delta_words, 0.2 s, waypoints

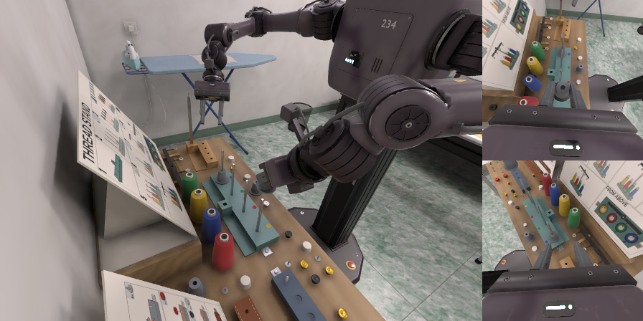R -72 342 664, 1 74 -67, -100 0 -2, 43. L 81 320 380, -32 74 59, 88 0 47, 27. Base. Camera 539, 4 60 80, 100 -7 0

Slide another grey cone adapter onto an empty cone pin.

R right 0 L left 3 down 11 near 3 ccw 1 close 27 B500500500
